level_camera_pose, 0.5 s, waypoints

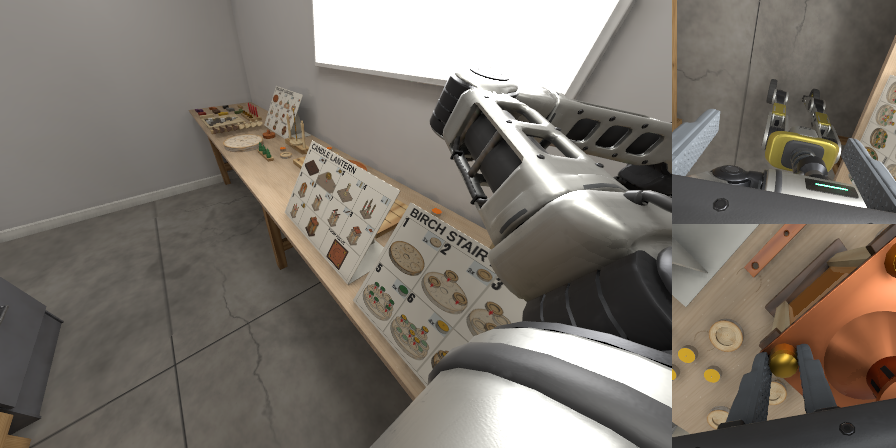R 468 326 297, 0 100 -1, -10 1 99, 24. L -277 -43 45, 0 100 0, 82 0 57, 110. Base. Head -35 40. Camera 1371, 0 64 77, 100 0 0
R617581324500600499490501599024 L431489261500600500582500557110 B500500500 E500500

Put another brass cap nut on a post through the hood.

R617582324500600499494501600039
